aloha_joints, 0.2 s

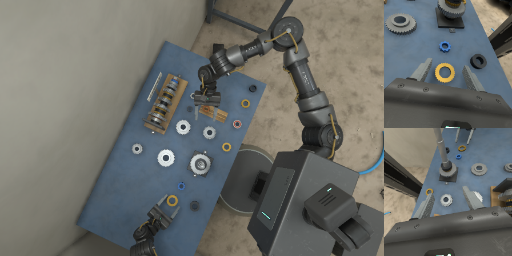R joints 105 48 -117 103 -36 45 -130, 479 -187 209, -26 72 -64, 94 34 0, 69. L joints 91 49 -130 93 -25 43 -145, 460 251 52, -24 -73 -64, -95 31 0, 75. Torso joints 712. Camera 467 -16 1231, 5 -10 -99, -91 -41 0
[1.589, 0.857, -2.266, 1.626, -0.431, 0.746, -2.524, 0.68, 1.830, 0.839, -2.050, 1.795, -0.623, 0.782, -2.267, 0.63, 0.712]

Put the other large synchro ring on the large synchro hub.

[1.543, 0.835, -2.267, 1.581, -0.409, 0.749, -2.542, 0.68, 1.830, 0.838, -2.050, 1.792, -0.623, 0.784, -2.268, 0.63, 0.712]
